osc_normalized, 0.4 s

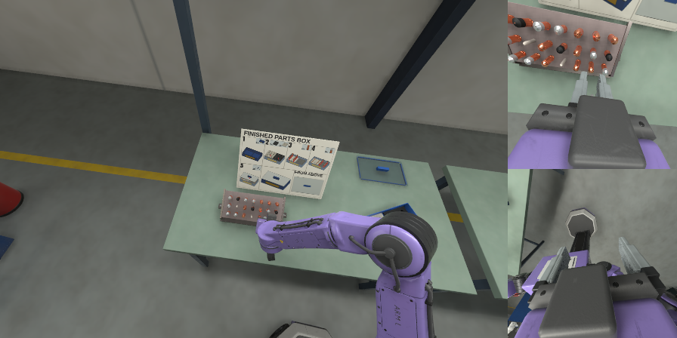R 353 -234 1441, 0 0 -100, 0 -100 0, 94. L 125 699 977, 34 37 -87, 73 -68 0, 21. Base. Camera -107 539 1795, 33 41 -85, 83 -56 5

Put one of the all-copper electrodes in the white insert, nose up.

[0.000, 0.000, 0.000, 0.000, 0.000, 0.000, -1.00, 0.008, 0.008, -0.013, 0.000, 0.000, 0.000, 0.56, 0.000, 0.000, 0.000]
